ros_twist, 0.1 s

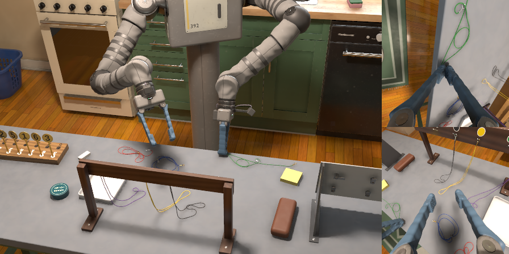R 668 -274 1000, 70 17 -69, 23 -97 0, 50. L 584 -51 835, 43 -20 -88, 80 -37 47, 0. Camera 1907 -356 1965, -79 12 -60, 18 98 -5

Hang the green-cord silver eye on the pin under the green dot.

right_twist: {linear: {x: 0.000, y: 0.000, z: 0.000}, angular: {x: 0.00, y: 0.00, z: 0.00}}
right_gripper: {position: 0.050}
left_twist: {linear: {x: 0.005, y: -0.001, z: 0.030}, angular: {x: 0.00, y: 0.00, z: 0.00}}
left_gripper: {position: 0.000}
